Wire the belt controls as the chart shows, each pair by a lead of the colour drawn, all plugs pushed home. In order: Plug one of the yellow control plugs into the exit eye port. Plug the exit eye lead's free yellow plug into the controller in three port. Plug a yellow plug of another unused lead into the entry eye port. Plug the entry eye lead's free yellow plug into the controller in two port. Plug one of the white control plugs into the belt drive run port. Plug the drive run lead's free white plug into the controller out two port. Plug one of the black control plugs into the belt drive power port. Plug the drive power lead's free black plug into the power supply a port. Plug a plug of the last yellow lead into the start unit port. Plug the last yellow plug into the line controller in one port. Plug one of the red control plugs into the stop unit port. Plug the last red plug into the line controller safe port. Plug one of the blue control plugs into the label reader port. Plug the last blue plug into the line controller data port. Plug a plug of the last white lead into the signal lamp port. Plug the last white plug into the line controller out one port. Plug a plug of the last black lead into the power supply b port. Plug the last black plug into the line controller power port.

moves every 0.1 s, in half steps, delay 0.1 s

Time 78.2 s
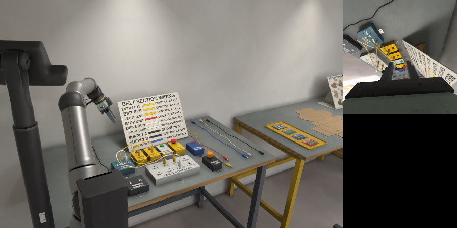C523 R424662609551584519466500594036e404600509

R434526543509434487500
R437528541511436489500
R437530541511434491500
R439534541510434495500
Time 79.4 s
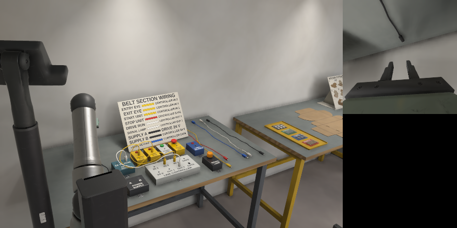C523 R384693636482568571403501474036e421609522

R493550507
R500534502500498502500
R500518502
R504508502
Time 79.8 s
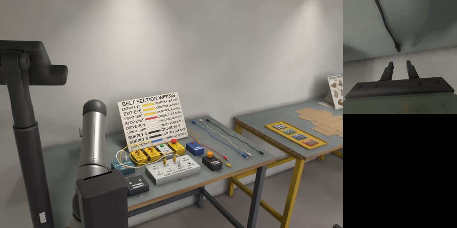C523 R382703637474567570406501465036e424614525

R502502500
hold
R500500500
hold
R498510504502492502490
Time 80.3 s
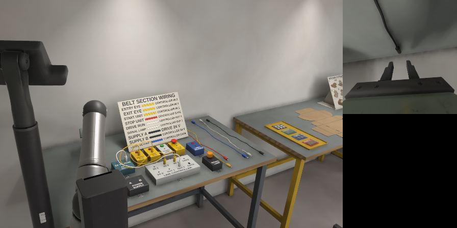C523 R382704637474567570406500465036e424615525

R497526508508478505500
R501536512510476505500
R501540508508482505500
R498536504504488502500
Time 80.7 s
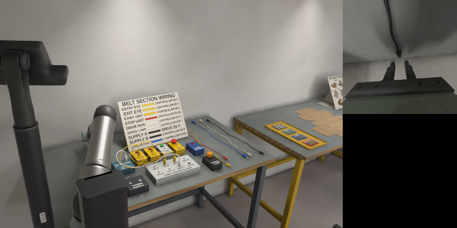C523 R381711639462562568413500452026e436624531

R500528502
R500518500
Re490502501
hold
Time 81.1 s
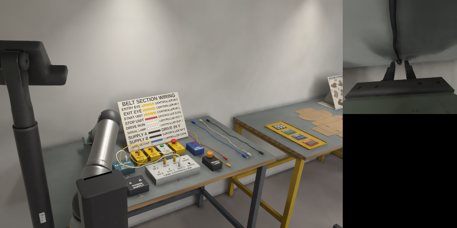C523 R381715639460562568414500450026e436627532

hold
hold
R500500500500500500474
hold
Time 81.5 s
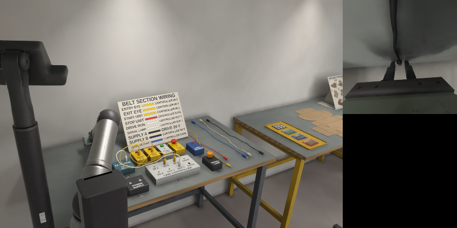C523 R381715639460562568414500449013e436627532

hold
hold
R500494500
R498480498
R483462489
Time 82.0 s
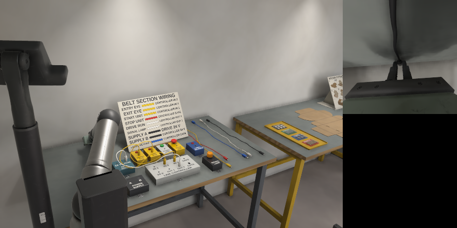C523 R381713639460562568414500449013e437626532

R460448475
R435448457496500498500
R413462439492498495500
R401478428489496493500
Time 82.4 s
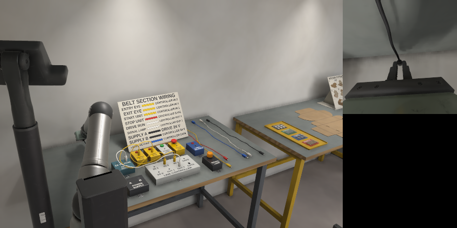C523 R368703630460564566414500449013e426614525

R398488424485496491500
R398492422483496489500
R398494418481496488500
R402492416481496488500e459492481
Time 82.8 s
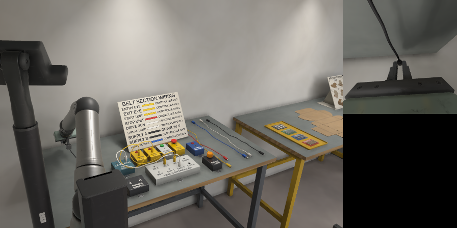C523 R345701612464575556416500446013e415609520

R409488414481494488500e455492480
R412482415483494489500e460492479
R422470418485496489500e464488477
R441450429489498491500e478480476
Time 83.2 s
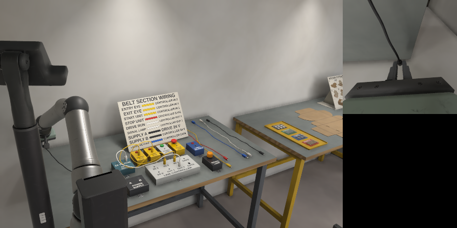C523 R326697593469584544418500443013e406607515

R470430447492498495500e500468474
R507426462494512498500
R540434471494536498500
R558450475494554498500
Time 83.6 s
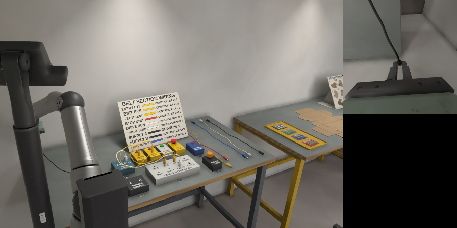C523 R326681584477587543411500454013e406597506

R568464477494562498500
R568474479494566498500
R564478481492568497500
R562482483490568499500
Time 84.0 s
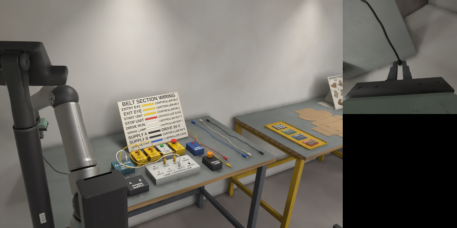C523 R340674578500589545400500501013e404590497

R564484483490568501500
R563486485488566503500
R561488485488566505500
R561490487487566507500
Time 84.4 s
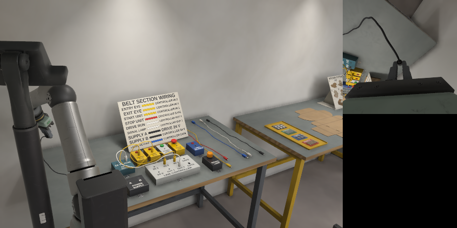C523 R354671575517593532413499550013e404588495

R559490487487566509500
R561490487487564511500
R563490487489564513500
R563490487489564517500
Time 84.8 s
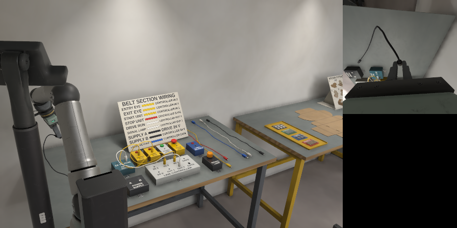C523 R368669572520597513449499586013e409586495

R563490487490562521500
R567490487492560523500
R569490487494560526500
R573490490498558530500
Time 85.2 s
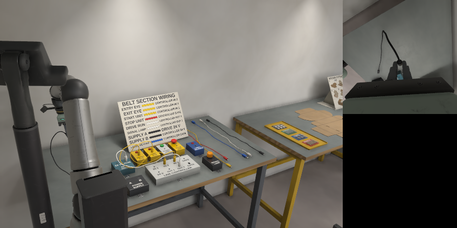C523 R382667569506600501494500600013e419581492

R577490492501556534500
R581492492507554535500
R585492497511550537500
R590492499513544539500
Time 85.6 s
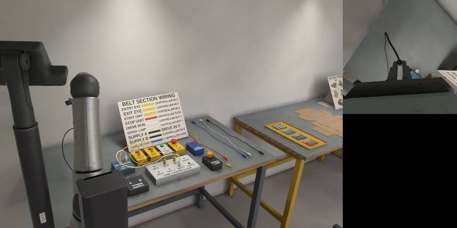C523 R400665567480598508535499594013e432574481

R596494502517540537500
R600496508521534536500
R603498514523528534500
R597516522520522528500
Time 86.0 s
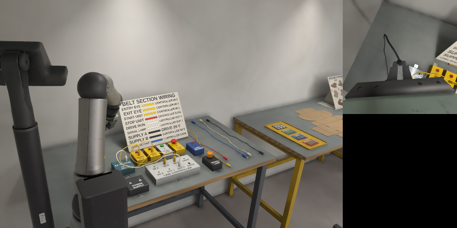C523 R422664569459586531559500581013e441570472

R580542526515514519500
R552572524509506511500
R523598512504502504500
R504600502
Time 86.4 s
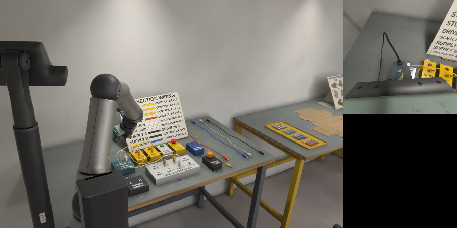C523 R435679573453579540564500576013e450575482

R500586500
R500566498
R498546498
R500530500
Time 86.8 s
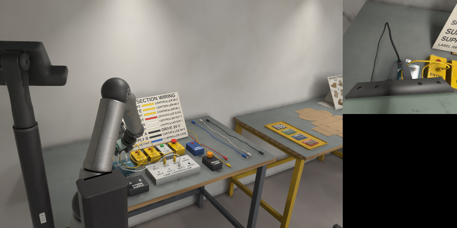C523 R435694573453579540565500576013e454580490

R500520500
R500510500
R500504500
R500502500
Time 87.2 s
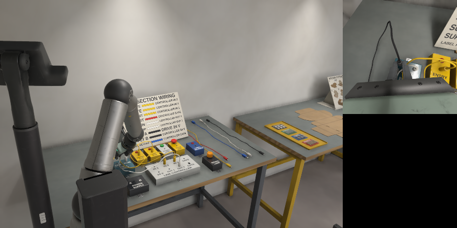C523 R435697573453579540565500576013e455581492

hold
hold
R498510500500500502500
R498518498
R500520498
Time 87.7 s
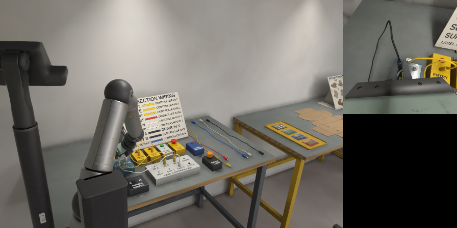C523 R434698573452578540565501576013e456582493

R500518500
R500518500
R500516500
R500512500
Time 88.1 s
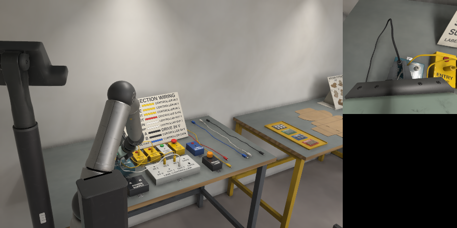C523 R435702573453578540565500576013e458584495

R500514500
R498512500
R498510500
hold
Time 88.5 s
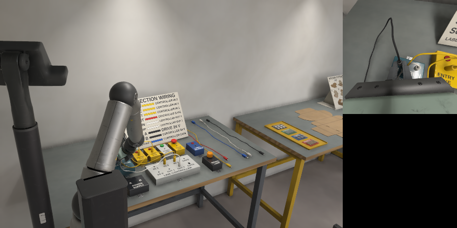C523 R435703573452578541565500576013e459585496

hold
R498518500
R498524500
R498522500
hold
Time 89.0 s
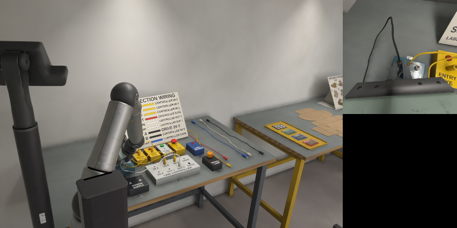C523 R435705573452577541565500576013e460586497

R498510498
R498504498
hold
hold
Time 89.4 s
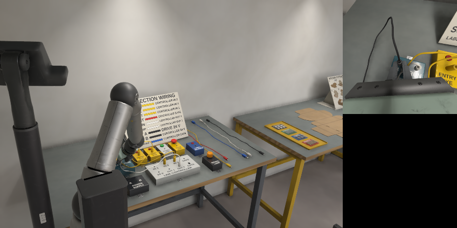C523 R435705573452578541565500576013e459585497

R498504498498500500523
hold
hold
R502500502
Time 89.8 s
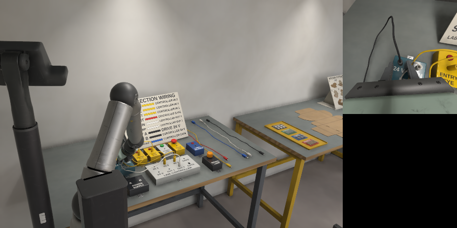C523 R434705573452578540565501576035e459586497

R502498500
R506490496
R513476491
R519452483
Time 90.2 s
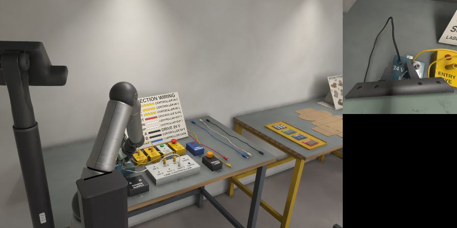C523 R436702572452578540565501576035e459584495

R522426482
R515406487
R506396494
R500400496498500498500
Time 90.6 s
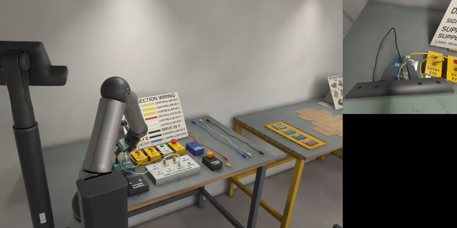C523 R439683569452578540565500576036e452575481

R500412496494500494500
R496430494487498487500
R495444488480496478500
R493454481476496470500
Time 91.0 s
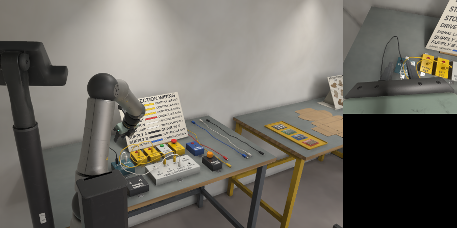C523 R439666567461586532564501577036e445571472

R492460473473498466500
R489464465467498461500
R487466459465498457500
R486474453464496453500
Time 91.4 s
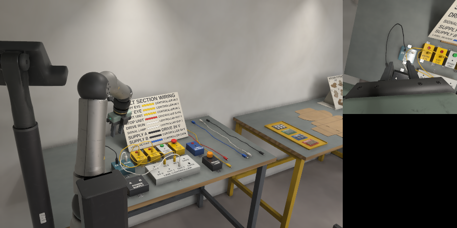C523 R437657560488599510563500578036e439569469

R484480449460496451500
R482490448458496448500
R482496446460496449500
R481506442460496449500
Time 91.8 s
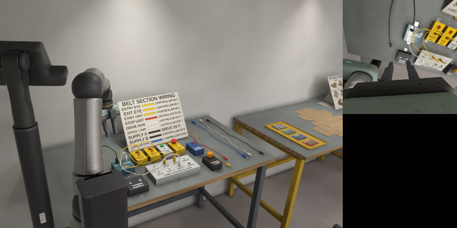C523 R433654548526595481561500580036e433571474

R481518442460496449500
R480540448460496449500
R483560457464498453500
R488582473474498468500
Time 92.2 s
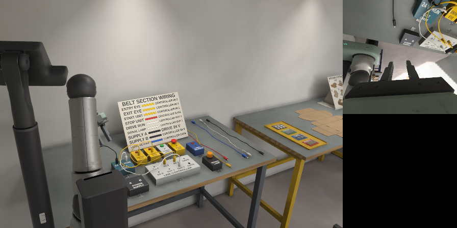C523 R430662537559569458559499581036e423578487

R495600488485498483500
R500612496
R500618500
R500610500
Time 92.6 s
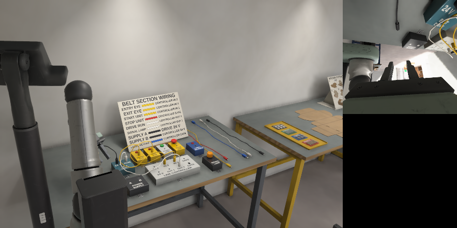C523 R429686536565561454558500582036e417588501

R498594500
R498570500
R500548500
R500526500
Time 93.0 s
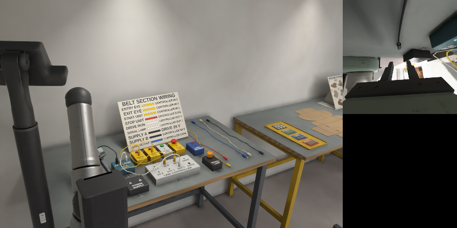C523 R429702536564561454558500582036e414597509

R500512500
hold
hold
hold
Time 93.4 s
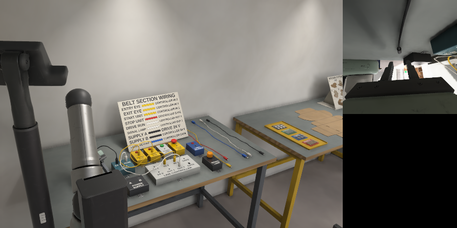C523 R429704536564562454558500582036e414597510

R506516494500502500490
R515534489
R515542491
R508540497
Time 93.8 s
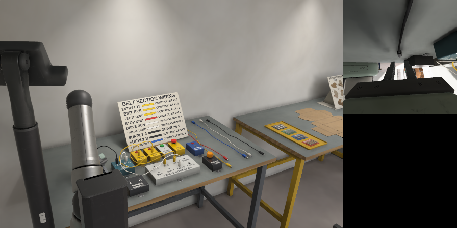C523 R431710534564562454559500581026e414600512

R502534498
R500524500
R500512500
hold
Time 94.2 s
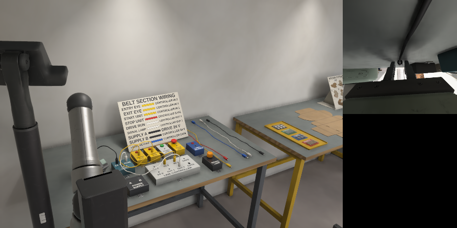C523 R432715534564561454559500581025e413604515

hold
R500500500500500500475
hold
hold
hold
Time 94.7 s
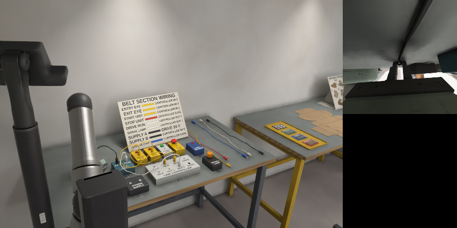C523 R432715534564562454559500581013e413603515

R500490500
R500472500
R500442500e518462473
R500406500
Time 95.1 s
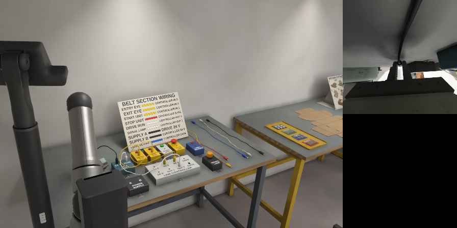C523 R432711534564562454558500581013e414599512

R502384500500502502500
R500376498
R504378498503500514500
R508386501511498539500
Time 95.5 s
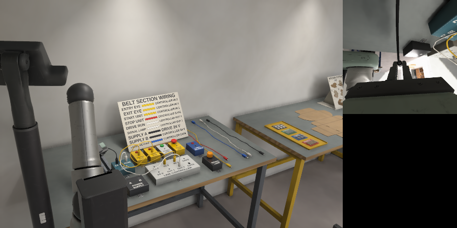C523 R432686534562564454559501581013e421584497

R516400501516496555500
R522412502519494562500
R530426502523492562500
R538440503525492560500
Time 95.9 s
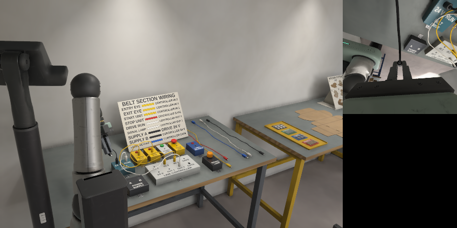C523 R436664534530589466552514584013e435570471

R546458506524492556500
R554478506524492552500
R554500506524492548500
R546524506527492544500
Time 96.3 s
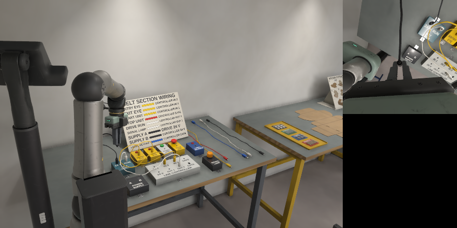C523 R446656535491598485540517590013e440567459

R536542505527492542500
R528552504527494540500
R520558504525494538500
R514564501525494534500
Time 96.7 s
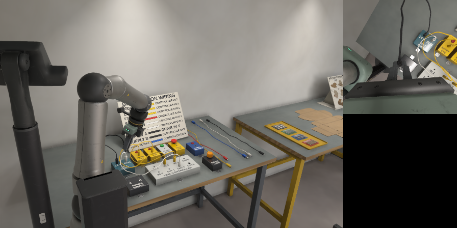C523 R454666536460592503531510595013e445568464

R510572501524496530500
R506578502518498524500
R502580502513498513500
R500574500
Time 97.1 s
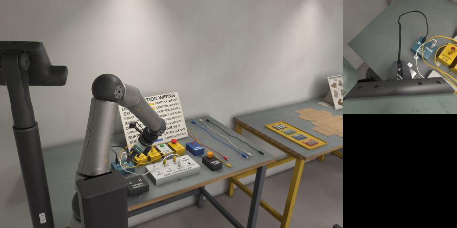C523 R456683537442580515527501596013e454573475

R500560498
R500544500500500500500
R500530500
R500518498
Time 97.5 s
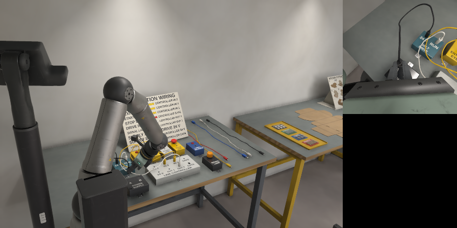C523 R455695537441579516527500596013e458577482

R500510500
hold
R500502500
hold
